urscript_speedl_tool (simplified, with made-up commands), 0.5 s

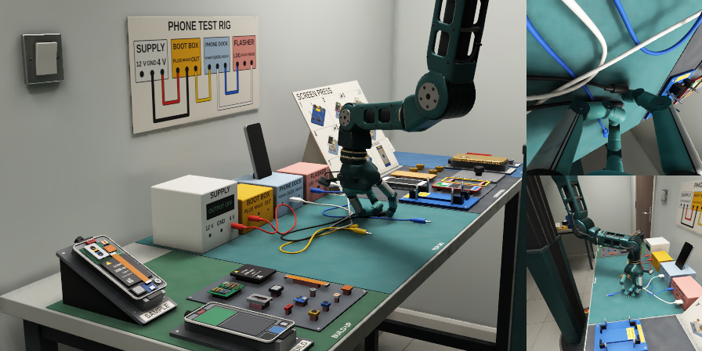R 269 445 1583, 49 82 29, 71 -57 42, 19, tips 0 9 128, 19 11 152, -19 11 152. Base. Camera 454, 0 22 98, 100 1 0

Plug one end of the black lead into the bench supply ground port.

speedl(in_tool([0.000, 0.000, 0.000, 0.00, 0.00, 0.00]), a=5)
rq_move(255)
set_thumb([0.000, -0.013, 0.025])
set_index([-0.027, -0.016, -0.002])
set_middle([0.028, -0.017, -0.005])
set_base([0.000, 0.000, 0.000])
